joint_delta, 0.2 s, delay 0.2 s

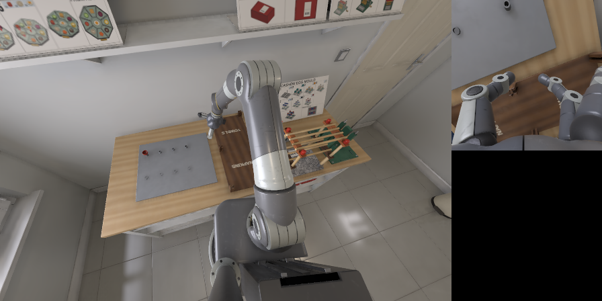R joints -6 48 9 92 1 39 8, 661 195 143, 7 23 -97, 97 -26 1, 46, tips 0 -35 176, 30 125 157, 0 34 179, -30 124 157. Torso joints 906. Base. Head -5 57. Camera 10 151 922, 54 -4 -84, -8 -100 0

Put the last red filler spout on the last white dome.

R397515487476526470608501t500500500i500499500m500500500r500500500 B500500500 E500500
